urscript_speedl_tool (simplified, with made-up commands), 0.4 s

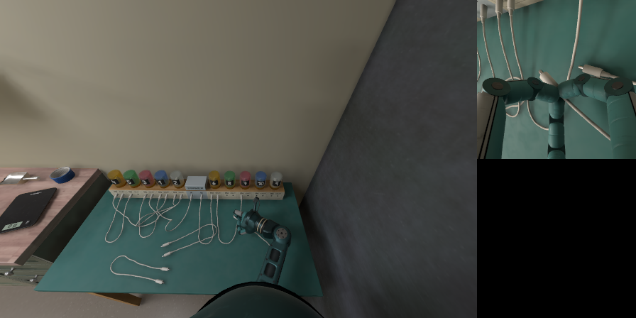R 1 743 375, -49 75 45, 64 66 -39, 1, tips 0 -5 134, 9 5 137, -9 5 137. Base. Head 17 43. Camera 801, 0 68 73, 100 0 0

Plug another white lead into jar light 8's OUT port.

speedl(in_tool([0.022, -0.056, 0.032, 0.14, 0.55, 0.37]), a=5)
rq_move(251)
set_thumb([0.000, 0.006, -0.004])
set_index([-0.008, -0.003, -0.008])
set_middle([0.006, -0.003, -0.008])
set_base([0.000, 0.000, 0.000])
set_head([0.00, 0.00])
